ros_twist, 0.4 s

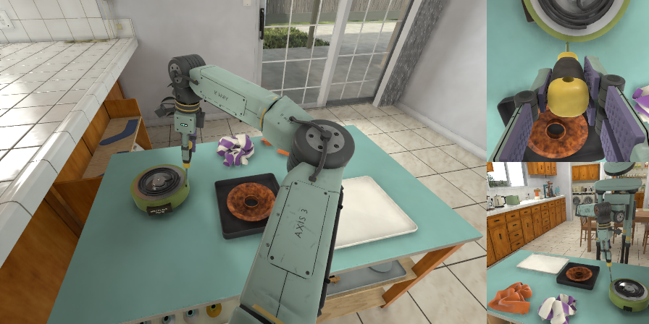R 809 -75 229, 9 15 -98, 92 -39 2, 31. Base. Head -22 40. Camera 235 -32 642, 71 -29 -64, -37 -93 0

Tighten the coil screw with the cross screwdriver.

twist: {linear: {x: 0.046, y: 0.073, z: 0.091}, angular: {x: -0.27, y: -0.10, z: 1.76}}
gripper: {position: 0.001}
cmd_vel: {linear: {x: 0.000, y: 0.000}, angular: {z: 0.000}}
head: {pan: 0.00, tilt: 0.00}
